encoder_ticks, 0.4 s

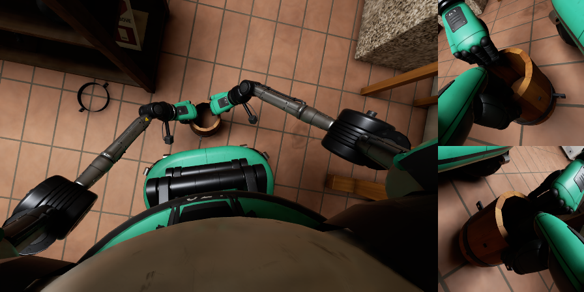R joints 43 23 -62 59 83 -41 -101, 386 -78 191, 5 0 -100, -22 98 -1, 0, tips 18 38 124, 18 60 126, 7 45 63, -11 43 56, -22 42 51. L joints 28 17 -42 66 -118 40 107, 358 48 196, -12 0 -99, -22 98 2, 0, tips 18 -37 124, 19 -59 126, 7 -45 62, -10 -43 56, -22 -42 51. Torso joints 20. Base. Head -8 62. Camera 249 -9 964, -2 -7 -100, -12 -99 7
2535,2313,1347,2715,2987,1584,897,0,18,38,124,18,60,126,7,45,63,-11,43,56,-22,42,51,2367,2246,1571,2799,700,2505,3265,0,18,-37,124,19,-59,126,7,-45,62,-10,-43,56,-22,-42,51,20,0,0,2048,1956,2753

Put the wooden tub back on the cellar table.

2534,2316,1347,2721,2985,1584,901,0,20,55,117,19,40,118,7,45,63,-11,43,56,-22,42,51,2365,2248,1570,2805,698,2507,3269,0,20,-54,117,20,-38,117,7,-45,62,-10,-43,56,-21,-41,51,20,11,-24,2178,1955,2753
